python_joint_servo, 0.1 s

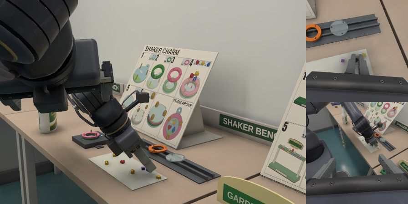R joints 3 -12 -7 143 51 52 54, 279 -92 266, 25 82 -51, 96 -25 8, 110. L joints 38 66 53 118 50 -58 87, 514 139 30, 58 -6 -81, -11 -99 0, 7. Torso joints 457. Camera 200 -570 370, 40 89 -23, 91 -41 1
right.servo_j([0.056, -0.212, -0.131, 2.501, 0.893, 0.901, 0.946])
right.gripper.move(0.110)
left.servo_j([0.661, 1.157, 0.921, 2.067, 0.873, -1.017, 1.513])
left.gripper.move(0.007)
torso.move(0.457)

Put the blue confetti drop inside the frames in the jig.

right.servo_j([0.055, -0.215, -0.128, 2.500, 0.891, 0.902, 0.953])
left.servo_j([0.716, 1.120, 0.915, 2.065, 0.891, -0.857, 1.333])
left.gripper.move(0.005)
torso.move(0.456)
